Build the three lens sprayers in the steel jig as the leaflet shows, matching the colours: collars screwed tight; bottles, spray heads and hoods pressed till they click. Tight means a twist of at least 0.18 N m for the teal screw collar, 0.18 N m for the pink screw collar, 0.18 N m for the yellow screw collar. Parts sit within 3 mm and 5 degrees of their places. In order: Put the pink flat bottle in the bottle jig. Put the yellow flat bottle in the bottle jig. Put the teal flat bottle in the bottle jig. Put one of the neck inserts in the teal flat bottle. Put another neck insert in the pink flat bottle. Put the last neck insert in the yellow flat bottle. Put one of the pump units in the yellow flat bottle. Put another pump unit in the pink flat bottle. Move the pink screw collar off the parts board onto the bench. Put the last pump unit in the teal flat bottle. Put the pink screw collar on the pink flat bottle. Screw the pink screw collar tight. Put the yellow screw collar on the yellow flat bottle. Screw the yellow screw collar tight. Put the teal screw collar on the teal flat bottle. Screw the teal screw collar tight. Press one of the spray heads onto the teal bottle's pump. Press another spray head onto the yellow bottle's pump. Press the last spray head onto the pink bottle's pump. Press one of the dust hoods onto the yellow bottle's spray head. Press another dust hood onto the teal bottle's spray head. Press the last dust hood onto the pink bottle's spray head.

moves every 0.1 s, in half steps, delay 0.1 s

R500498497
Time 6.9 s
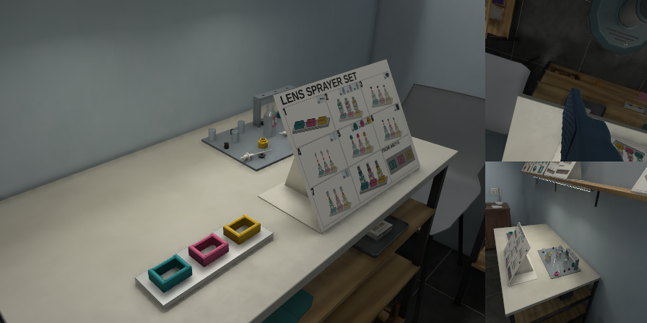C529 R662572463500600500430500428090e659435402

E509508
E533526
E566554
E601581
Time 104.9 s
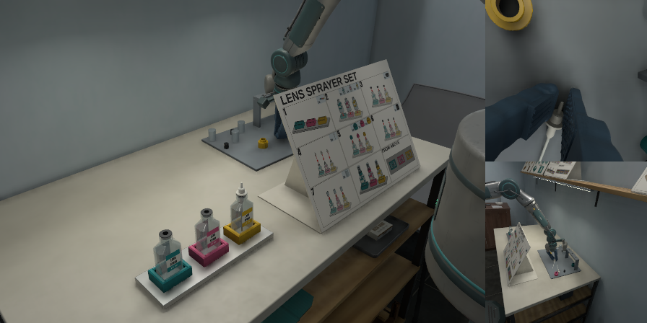C529 R528631531496597523482476595010e565496464

R499472494500498500500
R495446483496494499500
R484430448483484495500
R473436406469472490500
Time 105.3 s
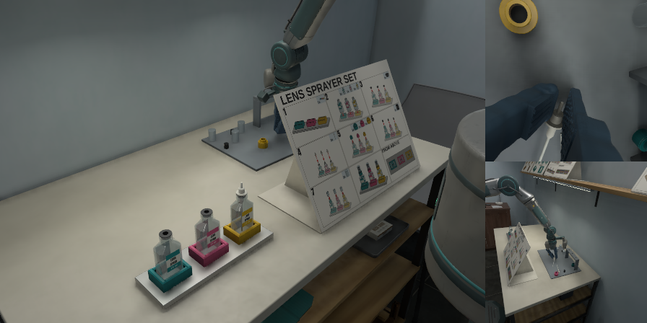C529 R527624529495597522479478595010e566492463

R461444380460462488500
R456450368455458491500
R456454363451456494500
R456454362449456496500
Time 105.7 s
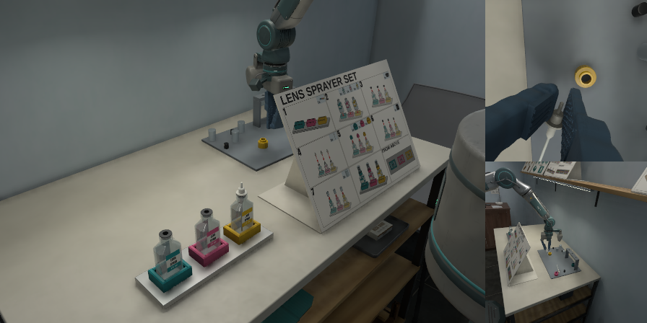C529 R520614505500600495454505589010e562483456

R457454364449458501500
R458454364449460505500
R459454363448460508500
R457452363447460510500
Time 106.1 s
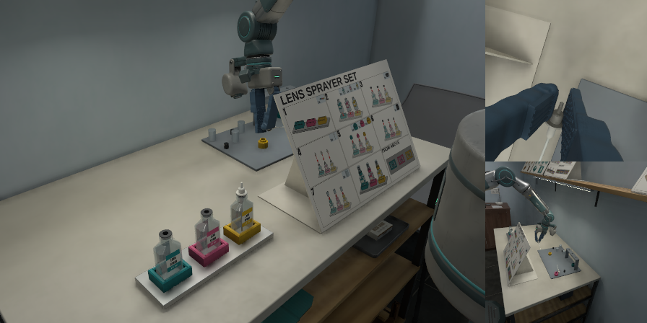C529 R511605479506593463431530565010e557482451

R457452363445464514500
R457452365445466518500
R458452366446468519500
R458448366446470521500
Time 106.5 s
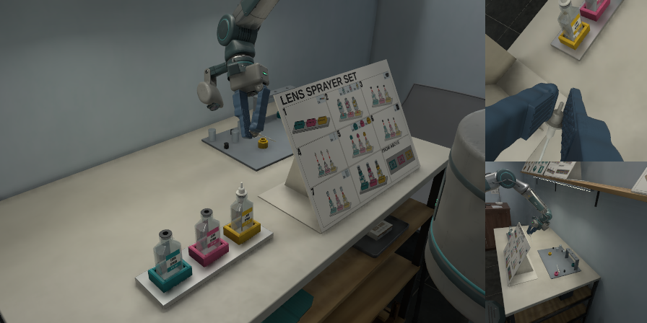C529 R502596452511575435414540532010e550485446

R457448366444472525500
R459448367444476527500
R459450368443480529500
R459450370444482531500
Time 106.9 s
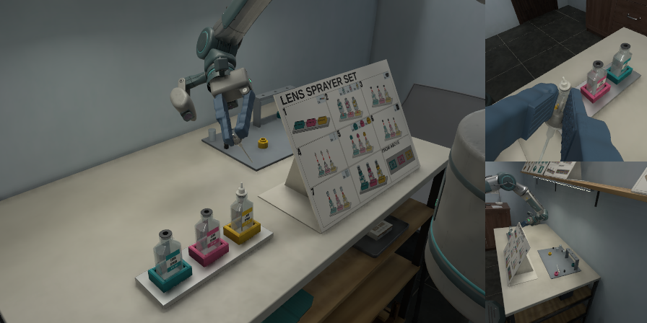C529 R493586426515550415405530501010e543490440

R459448373444486532500
R461450380447488530500
R469460403457494524500
R478472429468496519500
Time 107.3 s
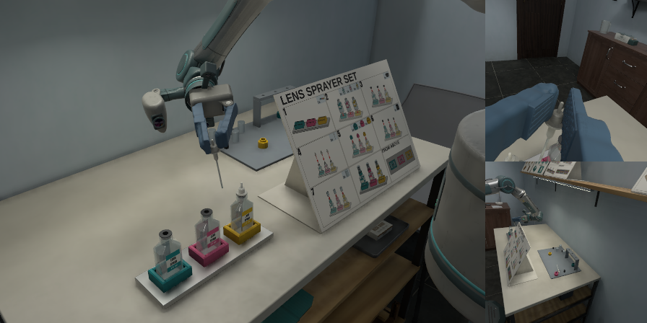C529 R485576401517521404402507484010e535496431

R488480461479500511500
R496488480488500506500
R501494492
hold
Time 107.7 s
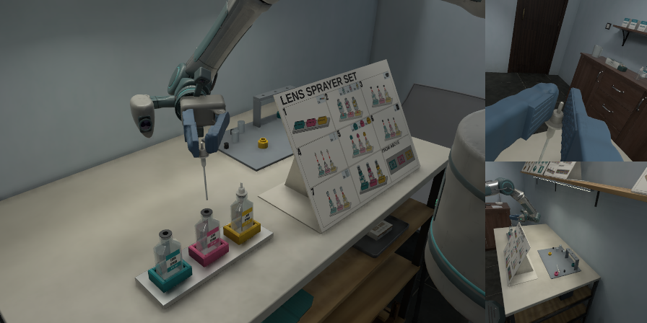C529 R482573394517510402401498483010e531500427

hold
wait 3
R506496502
hold
hold
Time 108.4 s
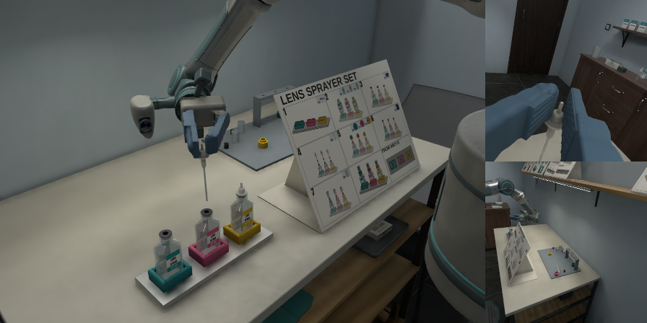C529 R482573393517509402401498483010e531500427

hold
R502508492499500502500
R502522484499502504500
R502538486
R503548493
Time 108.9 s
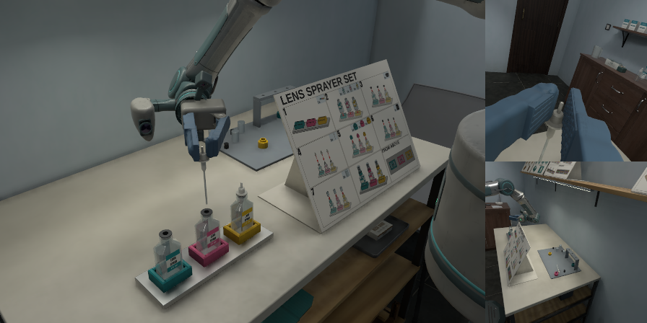C529 R482575392516509402401497483010e531501426

R504556500
R504562500
R504560500
R503552499
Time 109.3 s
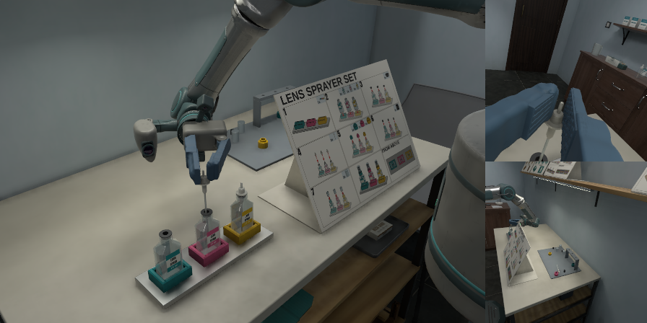C529 R482587391516509402401497484010e529511427

R503538499
R503528499
R504524500
R504524500
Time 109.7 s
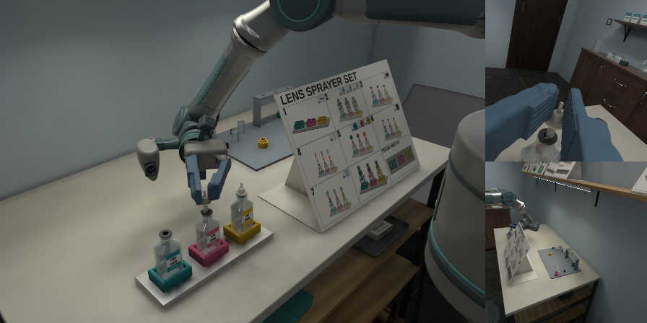C529 R482596391516509402401497484010e529519427

R504518500
R503510499
R503504499
hold
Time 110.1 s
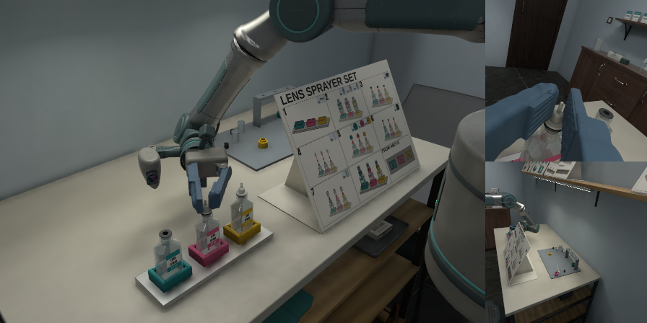C529 R482600391516509402401497484010e529523427

hold
R503498499500500500510
hold
hold
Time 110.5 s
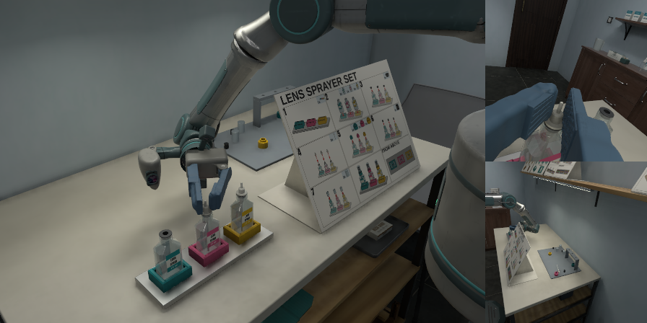C529 R482601391516509402401497484020e529524427

hold
R502496501
R500496500
R498492510
R498488530
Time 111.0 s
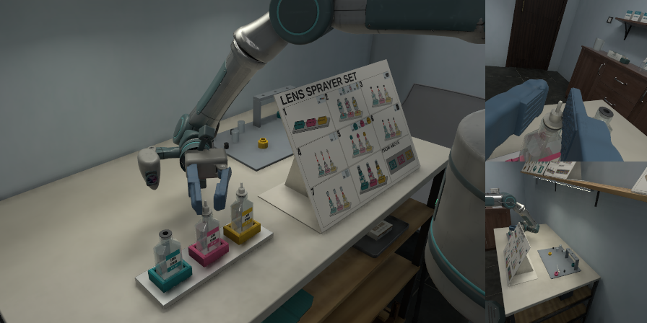C529 R482600391516509402401497484021e529524427

R500484559502500501500
R506484586506500505500
R518488606514500513518
R538500616522498519500
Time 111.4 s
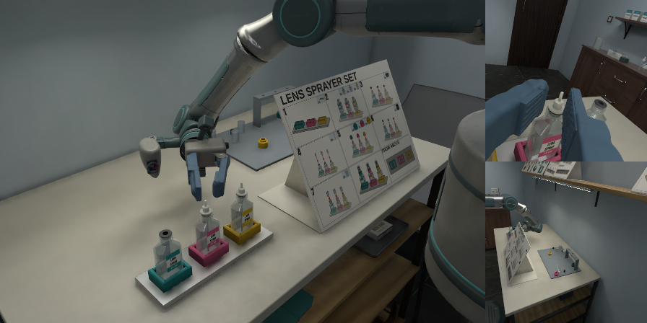C529 R481598402516511402401496484021e531526432

R552508621528496525500
R559512623532494525500
R559512625533492526500
R559514625534490525500
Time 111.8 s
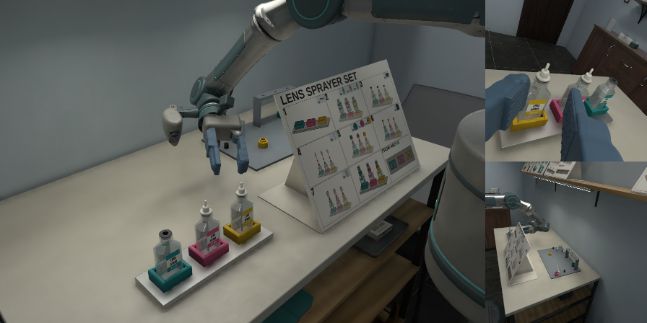C529 R490600426514530406403484480039e539519443

R558514625535488524500
R557514624535488523500
R560512623535486523500
R563514622535486524500
